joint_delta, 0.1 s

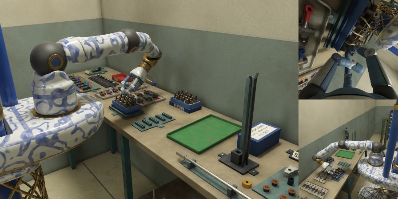R joints -7 84 45 44 -23 106 -146, 456 225 69, -75 -4 -66, -66 -2 75, 15, tips 0 27 100, 9 4 144, -8 4 144. Torso joints 524. Base. Camera -178 -898 539, 53 77 -37, 81 -58 -4

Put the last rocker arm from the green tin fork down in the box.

R492511498479498506494485t500500500i496500498m504500498 B500500500
